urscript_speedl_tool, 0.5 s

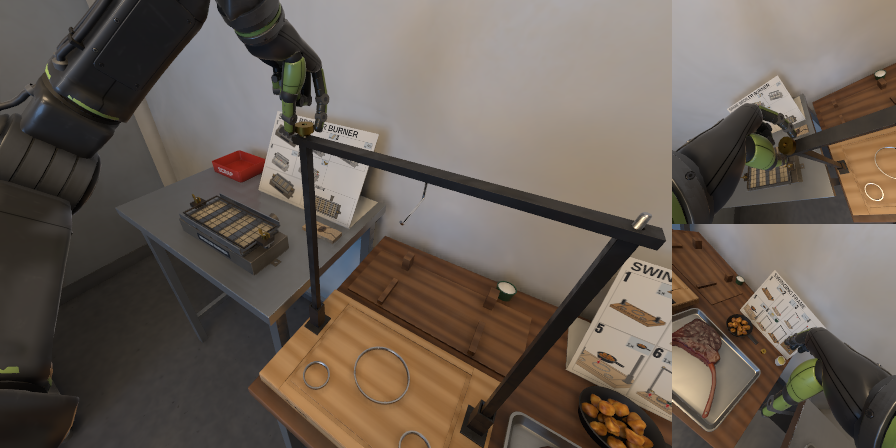R 601 291 -91, 0 100 0, 36 0 93, 96, tips 15 -12 123, 21 106 124, 4 106 125, -13 107 122, -28 104 102. L -49 141 438, 1 100 1, -40 1 -92, 6, tips -2 -32 124, 32 -60 125, 7 -45 69, -10 -42 62, -22 -40 56. Base. Head 16 37. Camera 1441, 0 60 80, 100 0 0

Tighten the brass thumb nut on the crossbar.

speedl(in_tool([0.000, 0.000, 0.000, 0.00, 0.00, 0.00]), a=5) # right
rq_move(0) # right
set_thumb([0.000, 0.000, 0.000]) # right
set_index([0.000, 0.000, 0.000]) # right
set_middle([0.000, 0.000, 0.000]) # right
set_ring([0.000, 0.000, 0.000]) # right
set_little([0.000, 0.000, 0.000]) # right
speedl(in_tool([0.000, 0.000, 0.000, 0.00, 0.00, 0.00]), a=5) # left
rq_move(200) # left
set_thumb([0.040, 0.017, 0.000]) # left
set_index([-0.037, -0.016, -0.001]) # left
set_middle([0.000, 0.000, 0.000]) # left
set_ring([0.000, 0.000, 0.000]) # left
set_little([0.000, 0.000, 0.000]) # left
set_base([0.000, 0.000, 0.000])
set_head([0.00, 0.00])
